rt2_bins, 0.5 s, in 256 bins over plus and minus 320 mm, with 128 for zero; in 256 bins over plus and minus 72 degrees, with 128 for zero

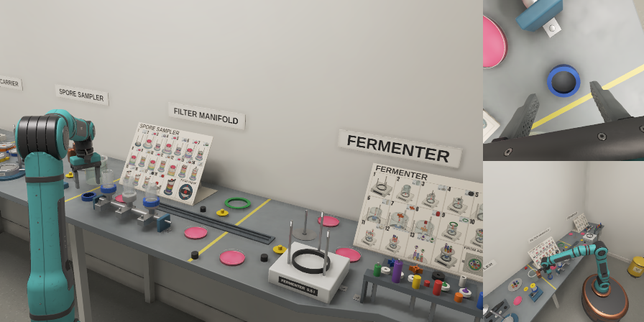R 395 579 71, 0 0 -100, -100 0 0, 75. Base. Camera -167 -1050 745, 62 72 -33, 76 -64 3

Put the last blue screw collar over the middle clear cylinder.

0 128 128 124 128 128 129 81 128 128 128
